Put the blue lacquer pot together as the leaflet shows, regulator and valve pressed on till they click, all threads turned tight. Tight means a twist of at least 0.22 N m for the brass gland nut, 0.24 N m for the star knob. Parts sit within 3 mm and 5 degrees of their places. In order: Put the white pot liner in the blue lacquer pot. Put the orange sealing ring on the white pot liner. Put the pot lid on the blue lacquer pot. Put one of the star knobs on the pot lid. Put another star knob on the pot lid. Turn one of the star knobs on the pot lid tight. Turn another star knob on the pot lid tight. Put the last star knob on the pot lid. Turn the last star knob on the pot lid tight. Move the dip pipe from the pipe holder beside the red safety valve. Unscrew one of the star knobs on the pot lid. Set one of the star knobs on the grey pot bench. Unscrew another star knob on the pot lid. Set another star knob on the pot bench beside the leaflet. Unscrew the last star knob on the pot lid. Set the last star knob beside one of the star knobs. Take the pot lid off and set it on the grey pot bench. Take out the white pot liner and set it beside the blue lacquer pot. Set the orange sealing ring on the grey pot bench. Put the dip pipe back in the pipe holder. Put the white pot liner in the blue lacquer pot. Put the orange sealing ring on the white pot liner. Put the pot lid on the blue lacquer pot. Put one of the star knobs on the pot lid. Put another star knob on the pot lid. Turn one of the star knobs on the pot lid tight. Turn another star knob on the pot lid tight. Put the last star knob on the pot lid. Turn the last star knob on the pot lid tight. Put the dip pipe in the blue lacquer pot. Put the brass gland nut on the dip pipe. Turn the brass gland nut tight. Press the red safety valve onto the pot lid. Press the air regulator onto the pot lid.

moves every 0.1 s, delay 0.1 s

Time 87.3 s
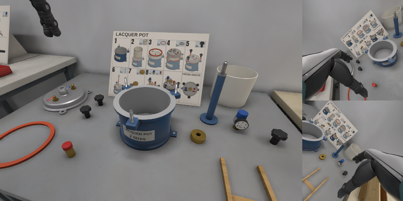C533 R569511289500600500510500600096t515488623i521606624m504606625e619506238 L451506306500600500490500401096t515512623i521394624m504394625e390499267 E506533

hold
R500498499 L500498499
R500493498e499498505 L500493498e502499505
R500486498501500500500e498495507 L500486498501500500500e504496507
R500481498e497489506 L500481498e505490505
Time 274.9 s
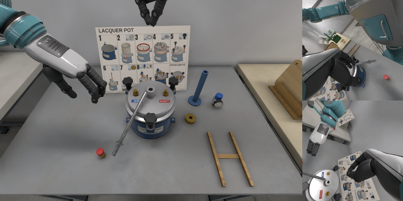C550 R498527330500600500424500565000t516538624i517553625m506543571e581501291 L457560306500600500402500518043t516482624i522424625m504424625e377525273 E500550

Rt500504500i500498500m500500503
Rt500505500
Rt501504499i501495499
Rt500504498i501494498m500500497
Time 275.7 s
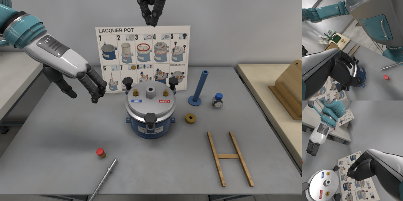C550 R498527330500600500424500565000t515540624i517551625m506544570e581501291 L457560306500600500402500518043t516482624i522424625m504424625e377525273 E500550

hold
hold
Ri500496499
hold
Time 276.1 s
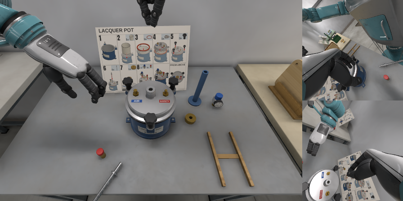C550 R498527330500600500424500565000t515540625i517551625m506544568e581501291 L457560306500600500402500518043t516482624i522424625m504424625e377525273 E500550

Ri501496499
hold
hold
Rt500503499
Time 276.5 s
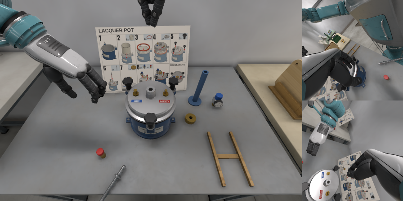C550 R498527330500600500424500565000t515540625i517551626m506544568e581501291 L457560306500600500402500518043t516482624i522424625m504424625e377525273 E500550

hold
hold
Rt500504498i500497499
hold
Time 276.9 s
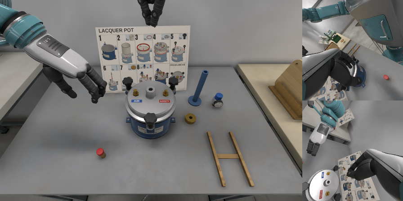C550 R498527330500600500424500565000t515539624i517551625m506544568e581501291 L457560306500600500402500518043t516482624i522424625m504424625e377525273 E500550

hold
hold
Rt501504499i501498499
hold
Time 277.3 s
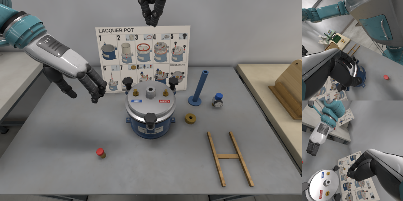C550 R498527330500600500424500565000t515539624i517550625m506544568e581501291 L457560306500600500402500518043t516482624i522424625m504424625e377525273 E500550

hold
Rt500504499i500501500m500500501
hold
Rm500500502
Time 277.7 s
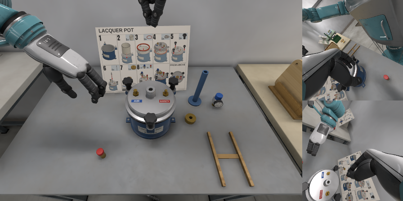C550 R498527330500600500424500565000t515538624i518549625m506544569e581501291 L457560306500600500402500518043t516482624i522424625m504424625e377525273 E500550

Rt500504498
hold
hold
Ri500501500
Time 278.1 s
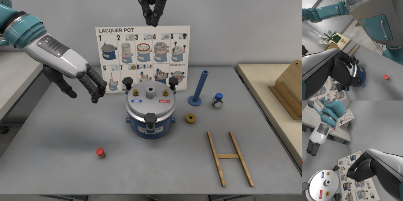C550 R498527330500600500424500565000t515538624i518549625m506544570e581501291 L457560306500600500402500518043t516482624i522424625m504424625e377525273 E500550

Rm500500499 E500503
E500520
Rm500500498 E500546
E500567
E500569
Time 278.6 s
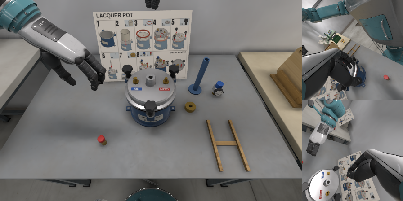C559 R497524333500600500423500564000t515538624i518549625m506544569e581498294 L457557308500600500402500518043t516482624i522424625m504424625e377523275 E500559

E500550
hold
hold
hold
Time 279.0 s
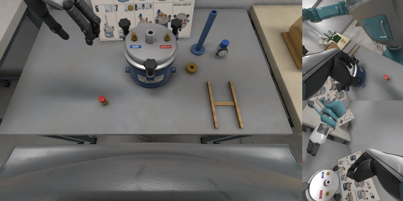C569 R497521336500600500423500564000t515538624i518549625m506544568e581496297 L457555311500600500402500517043t516482624i522424625m504424625e377520278 E500569

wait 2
Ri500502500
Rt500503499
Rt500499500i500509502m500500503
Rt499483502i499525504m499500519
Rt499467503i501546502m498516544
Rt500457500i503547499m498549552
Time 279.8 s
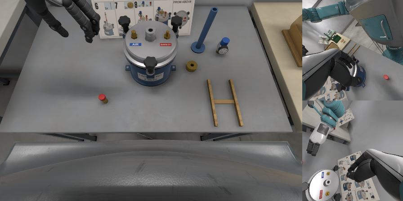C569 R497521336500600500423500564007t514530625i517561628m506542580e581496297 L457555311500600500402500517043t516482624i522424625m504424625e377520278 E500569

Rt501463496i504538495m499561537
Rm500547513
hold
Rm500508499
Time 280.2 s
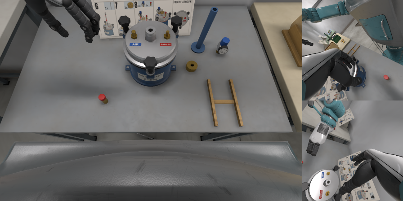C569 R497521336500600500423500564096t515488623i521605625m504602626e581496297 L457555311500600500402500517043t516482624i522424625m504424625e377520278 E500569

Rt500499500
Ri500501499
R502501501t500509502i500497501m500497500
R508506504499503500500t500513502i500492501m500491500
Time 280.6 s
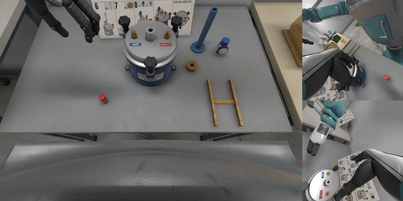C569 R498522336500600500424500564096t515490623i521602625m504605626e581496297 L457555311500600500402500517043t516482624i522424625m504424625e377520278 E500569

R516512508498506499500t500514501i500489500m500488499
R526520514497510498500t500511501m500489500
R534526519497513498500i500495498m500488500
R540530521496515498500i500494499m500488500
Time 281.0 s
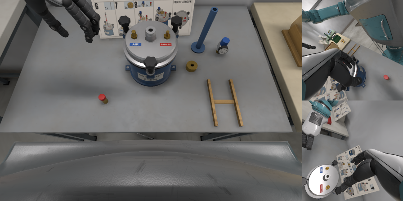C569 R507529341502600496433504574073t515504627i521591625m504592625e587500297 L457555311500600500402500517043t516482624i522424625m504424625e377520278 E500569

R542531522496516498500t500501498i500489500m500488500e521512495
R542532522496516497500t500506499i500487500m500489500e517511496
R541532522496515497500t500508499i500494500m500495500e515513497
R541532522496515497500t500510500i500495500m500496500e514514497
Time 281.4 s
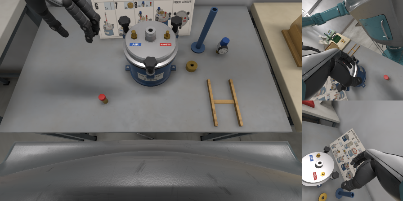C569 R527544352504599488454512588054t515510624i521579625m504578625e595505295 L457555311500600500402500517043t516482624i522424625m504424625e377520278 E500569

R541532522496516497500t501500500i500498500e512512497
R541531522496516497500t501503500i500494500m500496500
R540530521496515498500t500502500i500499500m500499500
R534530517497512498500t500505500
